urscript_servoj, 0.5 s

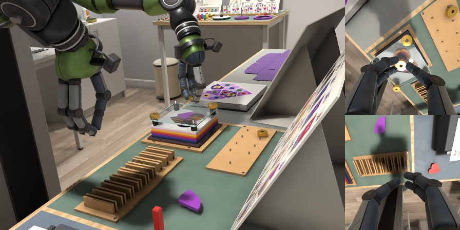R joints 5 -9 105 40 -98 91, 406 -176 172, 0 0 -100, -1 -100 0, 7, tips 0 -13 145, 12 11 146, -12 11 146. L joints 2 -13 99 29 -59 128, 419 193 105, -3 2 -100, 77 -64 -3, 15, tips 0 15 145, 12 -16 147, -12 -17 146. Torso joints 827. Base. Camera 850 -637 414, -48 80 -36, 87 49 -8
servoj([0.0830, -0.1527, 1.8407, 0.7065, -1.7051, 1.5867]) # right
rq_move(242) # right
set_thumb([0.000, -0.013, 0.145]) # right
set_index([0.012, 0.011, 0.146]) # right
set_middle([-0.012, 0.011, 0.146]) # right
servoj([0.0423, -0.2289, 1.7231, 0.5058, -1.0306, 2.2409]) # left
rq_move(225) # left
set_thumb([0.000, 0.015, 0.145]) # left
set_index([0.012, -0.016, 0.147]) # left
set_middle([-0.012, -0.017, 0.146]) # left
set_torso([0.827])
set_base([0.000, 0.000, 0.0000])

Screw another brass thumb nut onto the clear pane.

servoj([0.0819, -0.1505, 1.8379, 0.7056, -1.7042, 1.5873]) # right
rq_move(241) # right
set_thumb([0.000, -0.012, 0.145]) # right
set_index([0.012, 0.010, 0.146]) # right
set_middle([-0.012, 0.010, 0.146]) # right
servoj([0.2336, -0.3863, 1.8084, 0.6217, -1.1201, 1.9333]) # left
rq_move(254) # left
set_thumb([0.000, 0.006, 0.142]) # left
set_index([0.012, -0.006, 0.144]) # left
set_middle([-0.012, -0.010, 0.144]) # left
set_base([0.000, 0.000, -0.0001])
